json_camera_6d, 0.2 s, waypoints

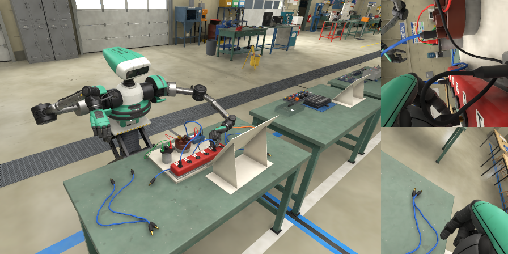R -386 53 1112, -2 88 48, 52 42 -74, 16, tips 15 25 124, 16 68 125, 6 44 74, -10 40 66, -21 39 60. L 149 115 1484, -9 88 -48, 97 18 16, 0, tips 10 -38 124, 15 -61 127, 7 -45 63, -10 -43 56, -22 -42 51. Base. Camera 917, 4 -88 -48
{"right": {"position": [-0.386, 0.053, 1.112], "rotation": [0.853, -0.235, 0.466, 0.522, 0.421, -0.742], "gripper": 0.016, "thumb": [0.015, 0.025, 0.124], "index": [0.016, 0.068, 0.125], "middle": [0.006, 0.044, 0.074], "ring": [-0.010, 0.040, 0.066], "little": [-0.021, 0.039, 0.060]}, "left": {"position": [0.149, 0.115, 1.484], "rotation": [-0.222, 0.449, 0.865, 0.971, 0.180, 0.156], "gripper": 0.000, "thumb": [0.010, -0.038, 0.124], "index": [0.015, -0.061, 0.127], "middle": [0.007, -0.045, 0.063], "ring": [-0.010, -0.043, 0.056], "little": [-0.022, -0.042, 0.051]}, "base": [0.000, 0.000, 0.000]}

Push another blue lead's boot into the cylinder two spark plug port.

{"right": {"position": [-0.385, 0.053, 1.112], "rotation": [0.853, -0.234, 0.467, 0.522, 0.422, -0.741], "gripper": 0.015, "thumb": [0.015, 0.026, 0.124], "index": [0.015, 0.068, 0.125], "middle": [0.006, 0.044, 0.074], "ring": [-0.010, 0.040, 0.066], "little": [-0.021, 0.039, 0.060]}, "left": {"position": [0.149, 0.123, 1.490], "rotation": [-0.295, 0.450, 0.843, 0.955, 0.114, 0.273], "gripper": 0.000, "thumb": [0.020, -0.074, 0.105], "index": [0.024, -0.019, 0.103], "middle": [0.007, -0.045, 0.063], "ring": [-0.010, -0.043, 0.057], "little": [-0.021, -0.041, 0.051]}, "base": [0.000, 0.001, 0.000]}
